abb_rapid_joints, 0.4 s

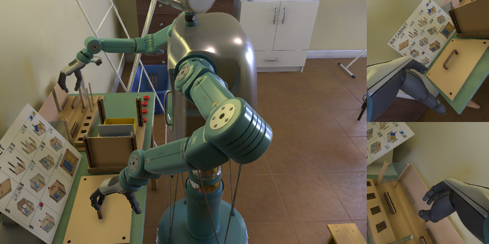R joints 45 48 -34 91 62 -55 -5, 591 -288 920, 14 9 -99, 88 45 17, 26, tips 15 26 124, 24 68 125, 7 67 125. L joints 49 110 -86 140 26 -23 56, 293 379 894, 0 1 -100, -97 26 0, 96, tips 15 12 123, 21 -106 124, 4 -106 125. Torso joints 310. Base. Camera 126 975 1597, -3 -82 -57, -100 4 -1
T_ROB_R: MoveAbsJ [45.2,48.0,-34.2,90.9,62.2,-54.5,-4.6], vmax, fine, tool0;
T_ROB_R: g_MoveTo 26.0;
T_ROB_R: Set_thumb [15.1,26.4,124.2];
T_ROB_R: Set_index [23.8,67.5,125.4];
T_ROB_R: Set_middle [6.6,67.2,125.3];
T_ROB_L: MoveAbsJ [49.4,110.2,-85.7,140.0,26.4,-23.0,56.1], vmax, fine, tool0;
T_ROB_L: g_MoveTo 96.0;
T_ROB_L: Set_thumb [15.1,12.0,123.1];
T_ROB_L: Set_index [21.2,-105.7,124.2];
T_ROB_L: Set_middle [4.1,-106.2,125.3];
Set_torso [310.4];
Set_base [0.0,0.0,0.0];

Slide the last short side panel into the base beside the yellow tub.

T_ROB_R: MoveAbsJ [48.5,45.2,-31.5,75.3,54.0,-48.2,-0.3], vmax, fine, tool0;
T_ROB_R: g_MoveTo 26.2;
T_ROB_R: Set_thumb [14.8,26.6,124.2];
T_ROB_R: Set_index [23.7,66.9,125.5];
T_ROB_R: Set_middle [6.5,67.3,125.2];
Set_base [-0.2,0.0,0.0];
